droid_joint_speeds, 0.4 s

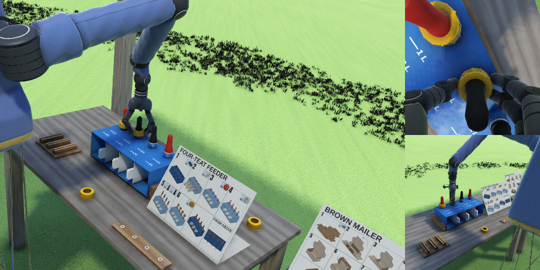R joints 108 14 -142 95 -42 13 -148, 794 -98 188, 0 0 -100, 73 -68 0, 51, tips 0 -34 177, 15 40 179, -15 37 179. Torso joints 884. Base. Camera -664 -1280 1093, 79 45 -43, 55 -83 14

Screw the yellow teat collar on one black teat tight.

[-0.10, 0.10, 0.20, -0.03, -0.20, -0.07, 0.40, 0.78, 0.000, 0.026, -0.011, 0.000, -0.030, -0.007, 0.000, -0.030, -0.007, 0.001, 0.000, 0.000, 0.000]
